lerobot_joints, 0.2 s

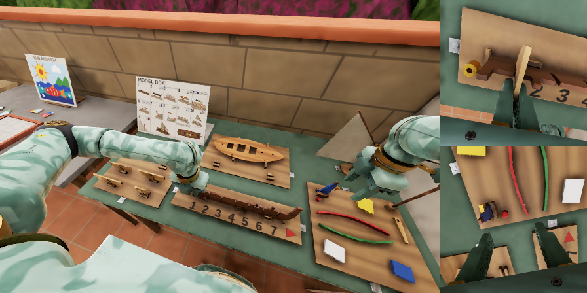R joints 98 59 -99 109 118 -99 -11, 453 -295 169, 0 0 -100, -100 -2 0, 55. L joints 72 50 -93 128 95 -100 -68, 339 184 68, 0 0 -100, 1 -100 0, 4. Torso joints 349. Base. Head 17 47. Camera 138 23 572, 65 20 -73, 29 -96 0
{"right_j1.pos": 98.2, "right_j2.pos": 58.8, "right_j3.pos": -99.4, "right_j4.pos": 108.7, "right_j5.pos": 118.4, "right_j6.pos": -98.7, "right_j7.pos": -10.9, "right_grip.pos": 50, "left_j1.pos": 72.2, "left_j2.pos": 49.6, "left_j3.pos": -92.8, "left_j4.pos": 127.9, "left_j5.pos": 95.3, "left_j6.pos": -100.1, "left_j7.pos": -68.3, "left_grip.pos": 4, "t1.pos": 348.5, "forward.pos": 0.0, "left.pos": 0.0, "turn_left.pos": 0.0, "pan.pos": 17.1, "tilt.pos": 47.2}

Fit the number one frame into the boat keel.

{"right_j1.pos": 98.2, "right_j2.pos": 58.8, "right_j3.pos": -99.4, "right_j4.pos": 108.7, "right_j5.pos": 118.4, "right_j6.pos": -98.7, "right_j7.pos": -10.9, "right_grip.pos": 50, "left_j1.pos": 72.3, "left_j2.pos": 49.5, "left_j3.pos": -92.8, "left_j4.pos": 128.1, "left_j5.pos": 95.4, "left_j6.pos": -100.2, "left_j7.pos": -68.2, "left_grip.pos": 0, "t1.pos": 348.5, "forward.pos": 0.2, "left.pos": -0.1, "turn_left.pos": 0.0, "pan.pos": 17.1, "tilt.pos": 47.2}
